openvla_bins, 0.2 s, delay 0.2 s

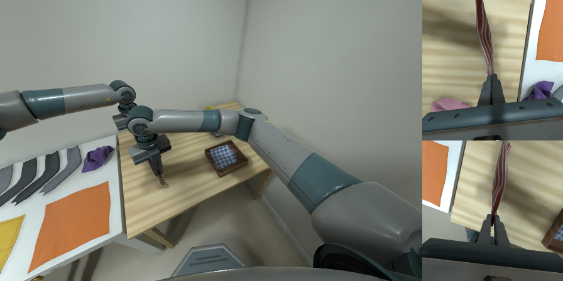R -220 130 586, -8 72 69, 78 -38 49, 9. L -346 10 694, -8 72 69, -79 38 -49, 2. Base. Camera 660, 0 -68 -73

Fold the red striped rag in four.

134 130 136 117 119 139 13 134 131 137 118 118 137 6 128 128 128
